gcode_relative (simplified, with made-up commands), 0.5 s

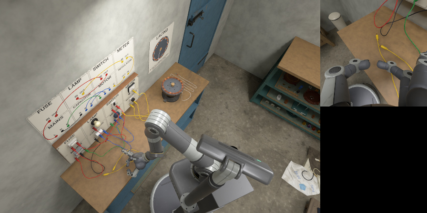R 300 395 916, 8 71 -70, 98 -19 -9, 16, tips 0 -21 157, 30 123 159, 0 19 160, -30 123 158. Base. Camera -119 443 2381, 47 -26 -85, -38 -92 7

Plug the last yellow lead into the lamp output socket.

G91 G1 X34.9 Y-1.8 Z-13.0 A-1.4 B-7.7 C-17.9 S16.4
